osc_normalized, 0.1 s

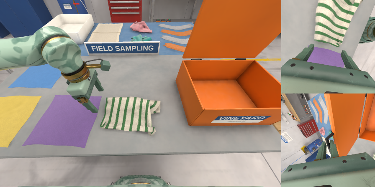R 624 -392 457, 73 21 -65, -66 0 -75, 14. L 411 166 123, 1 -14 -99, -100 0 -1, 90. Base. Head 0 52. Camera 161 0 469, 62 0 -78, 0 -100 0

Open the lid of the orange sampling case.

[0.003, 0.000, 0.002, -0.001, 0.006, 0.002, 0.80, 0.000, 0.000, 0.000, 0.000, 0.000, 0.000, -0.64, 0.000, 0.000, 0.000, 0.000, 0.000]
